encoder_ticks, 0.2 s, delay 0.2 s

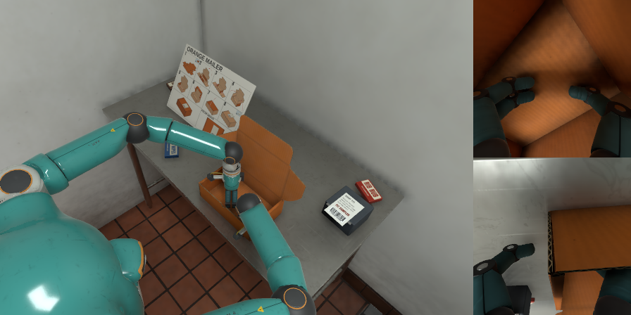R joints 88 48 -80 97 68 -71 -19, 540 -103 17, 30 4 -95, -3 100 3, 48, tips 0 -33 129, 12 32 131, -12 32 130. L joints 99 32 -92 63 99 -72 -82, 568 67 3, 0 -1 -100, 68 73 -1, 47, tips 0 32 130, 12 -32 131, -12 -33 131. Torso joints 464. Base. Camera 115 -438 972, 46 49 -74, 74 -67 2
3048,2592,1140,3153,2821,1244,1836,48,0,-33,129,12,32,131,-12,32,130,3169,2407,998,2770,3173,1231,1114,47,0,32,130,12,-32,131,-12,-33,131,464,0,0,2048

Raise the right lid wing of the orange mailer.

3107,2625,1186,3179,2892,1178,1822,48,0,-33,130,12,32,131,-12,32,130,3162,2398,991,2760,3165,1237,1114,51,0,34,132,12,-35,134,-12,-32,133,463,0,0,2048
